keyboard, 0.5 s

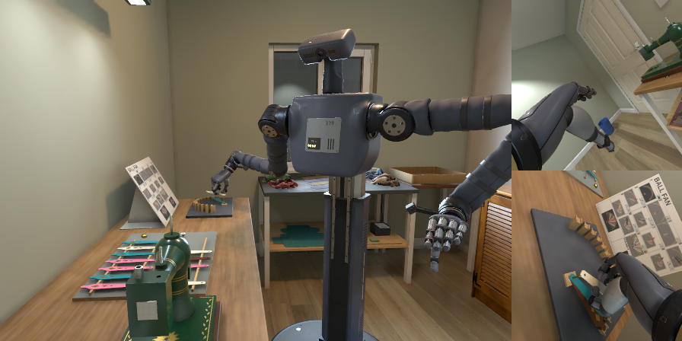R -197 395 1692, -14 98 15, -73 0 -69, 6, tips 17 32 107, 19 61 108, 6 44 69, -10 41 61, -22 40 55. L 394 306 690, -43 70 -57, 42 72 56, 96, tips 15 12 123, 21 -106 124, 4 -106 125, -13 -107 122, -28 -104 102. Base. Camera 459, 0 16 99, 100 1 0

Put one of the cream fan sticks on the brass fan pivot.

R> f7 w1 x2
